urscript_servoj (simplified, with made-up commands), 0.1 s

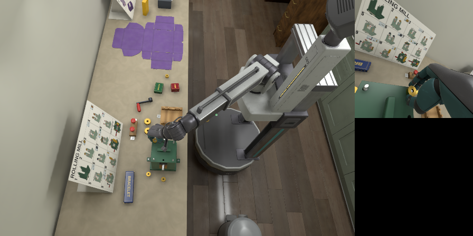R joints -39 95 172 -33 -82 71, 652 375 178, -1 2 -100, 86 -51 -2, 18, tips 16 31 122, 24 64 123, 6 64 123, -8 28 65, -17 31 57. Torso joints 704. Base. Camera 623 869 1370, -7 -47 -88, -100 3 6
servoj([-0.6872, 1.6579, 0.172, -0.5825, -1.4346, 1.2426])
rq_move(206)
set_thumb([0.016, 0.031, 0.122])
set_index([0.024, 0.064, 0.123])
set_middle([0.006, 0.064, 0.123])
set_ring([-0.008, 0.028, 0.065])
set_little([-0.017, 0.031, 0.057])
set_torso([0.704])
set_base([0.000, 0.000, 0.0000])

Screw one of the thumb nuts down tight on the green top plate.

servoj([-0.7056, 1.6502, 0.225, -0.6263, -1.7317, 1.6622])
rq_move(245)
set_thumb([0.016, 0.035, 0.121])
set_index([0.023, 0.063, 0.123])
set_middle([0.006, 0.062, 0.122])
set_little([-0.016, 0.031, 0.057])
